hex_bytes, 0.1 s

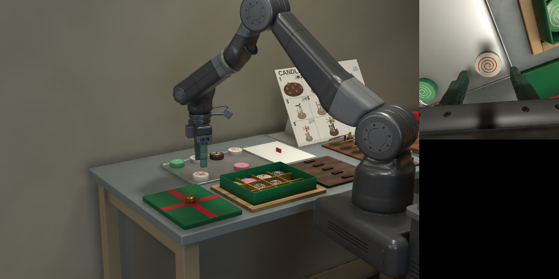R -31 616 1830, 1 100 0, 24 0 -97, 62. Base. Camera 685, 0 29 96, 100 1 0

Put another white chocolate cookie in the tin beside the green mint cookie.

7FF7F483B8008008006EA800800800
